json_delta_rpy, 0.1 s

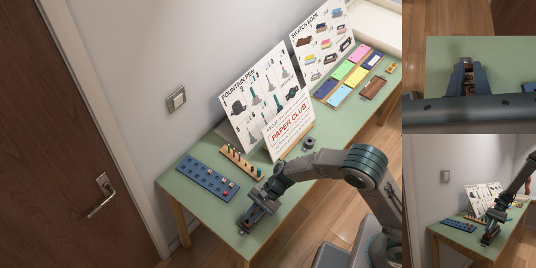R 538 101 75, 30 63 -72, 95 -26 17, 13. Base. Camera 350 627 1389, 33 -48 -81, -88 -47 -7

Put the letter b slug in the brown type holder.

{"arm": {"position": {"x": 1.2, "y": -0.5, "z": -0.9}, "rotation": {"roll": 0.4, "pitch": 1.8, "yaw": 0.3}, "grip": 0.00}}
